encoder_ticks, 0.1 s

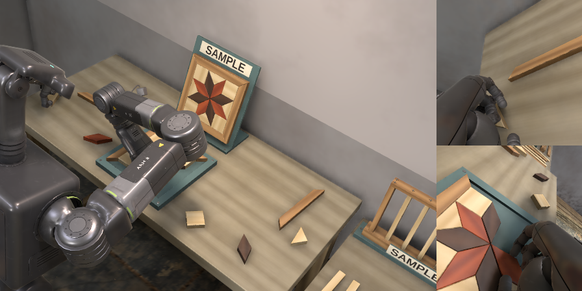R joints 113 0 -103 91 -81 114 0, 442 -14 23, 6 0 -100, -2 -100 0, 17, tips 17 24 107, 17 68 108, 6 45 63, -10 43 56, -22 41 51. L joints 91 89 -75 133 61 -75 66, 427 369 42, 1 -4 -100, -95 -31 0, 25, tips 16 -19 106, 17 -75 107, 6 -43 74, -10 -40 66, -21 -39 59. Torso joints 166. Base. Camera -311 -770 1074, 62 41 -67, 63 -77 10
3339,2053,875,3087,1122,3343,2046,17,17,24,107,17,68,108,6,45,63,-10,43,56,-22,41,51,3085,3063,1196,3559,2747,1192,2794,25,16,-19,106,17,-75,107,6,-43,74,-10,-40,66,-21,-39,59,166,0,0,2048

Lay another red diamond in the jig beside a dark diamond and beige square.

3343,2054,878,3088,1126,3347,2045,21,17,22,107,17,71,108,6,45,63,-10,43,56,-21,41,51,3089,3037,1204,3572,2743,1163,2822,25,16,-19,106,17,-75,108,6,-43,74,-10,-40,65,-21,-39,59,166,0,0,2048
